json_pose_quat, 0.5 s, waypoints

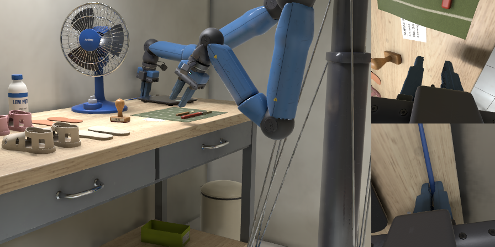R 634 -621 865, 17 -11 -98, 83 -52 21, 8. L 414 39 929, 47 -25 -85, -73 42 -53, 30. Base. Camera 260 1596 1124, 8 -98 -17, -100 -8 1
{"right": {"position": [0.634, -0.621, 0.865], "rotation": [0.091, 0.871, 0.480, 0.050], "gripper": 0.008}, "left": {"position": [0.414, 0.039, 0.929], "rotation": [0.147, -0.483, 0.831, -0.234], "gripper": 0.030}, "base": [0.000, 0.000, 0.000]}

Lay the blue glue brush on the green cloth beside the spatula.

{"right": {"position": [0.635, -0.621, 0.874], "rotation": [0.092, 0.871, 0.480, 0.050], "gripper": 0.000}, "left": {"position": [0.415, 0.038, 0.941]}}
